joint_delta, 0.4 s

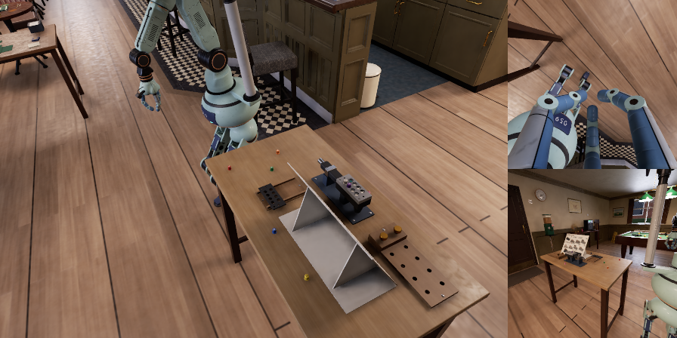R joints 0 3 130 -1 39 86, 333 -1 169, 0 -1 -100, 9 -100 1, 19, tips 0 -18 146, 15 9 146, -15 9 147. Torso joints 277. Base. Camera 757 1444 1003, -41 -62 -67, -79 61 -8

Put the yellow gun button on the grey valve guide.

R499497503500499501500t500501500i499500500m500500500 B610495575
